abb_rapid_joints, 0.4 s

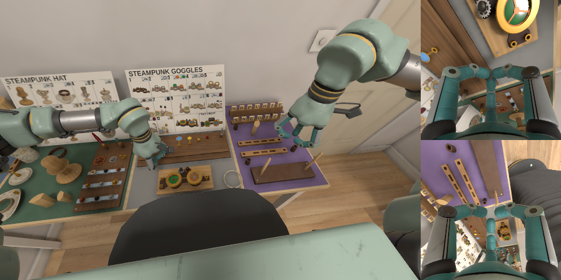R joints 97 65 -78 133 -120 126 74, 344 -290 1035, 0 0 -100, -67 74 0, 16, tips 0 -16 132, 14 8 132, -14 8 133. L joints 86 38 -99 117 -129 98 -127, 426 156 872, 0 0 -100, -100 -4 0, 6, tips 0 11 132, 10 -6 132, -9 -5 133. Torso joints 360. Base. Head -8 52. Camera 100 -11 1387, 61 -9 -79, -14 -99 0
T_ROB_R: MoveAbsJ [96.7,65.0,-77.9,133.2,-119.7,125.9,73.7], vmax, fine, tool0;
T_ROB_R: g_MoveTo 15.6;
T_ROB_R: Set_thumb [0.0,-15.7,132.1];
T_ROB_R: Set_index [13.6,7.8,132.3];
T_ROB_R: Set_middle [-13.9,7.8,132.7];
T_ROB_L: MoveAbsJ [85.6,38.5,-98.8,117.4,-128.8,97.9,-127.3], vmax, fine, tool0;
T_ROB_L: g_MoveTo 5.9;
T_ROB_L: Set_thumb [0.0,11.0,132.4];
T_ROB_L: Set_index [9.5,-5.8,132.3];
T_ROB_L: Set_middle [-9.5,-4.9,132.8];
Set_torso [359.9];
Set_base [0.0,0.0,0.0];
Set_head [-8.0,52.0];

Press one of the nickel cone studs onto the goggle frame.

T_ROB_R: MoveAbsJ [96.7,64.9,-77.9,133.2,-119.8,125.9,73.7], vmax, fine, tool0;
T_ROB_R: g_MoveTo 15.4;
T_ROB_R: Set_thumb [0.0,-15.8,132.2];
T_ROB_R: Set_index [13.9,7.6,132.2];
T_ROB_R: Set_middle [-14.1,7.8,132.6];
T_ROB_L: MoveAbsJ [82.3,38.0,-99.0,128.8,-134.2,99.9,-111.6], vmax, fine, tool0;
T_ROB_L: g_MoveTo 0.0;
T_ROB_L: Set_thumb [0.0,1.6,125.9];
T_ROB_L: Set_index [-3.0,1.4,121.9];
T_ROB_L: Set_middle [4.6,1.1,120.8];
Set_base [0.0,0.1,0.0];
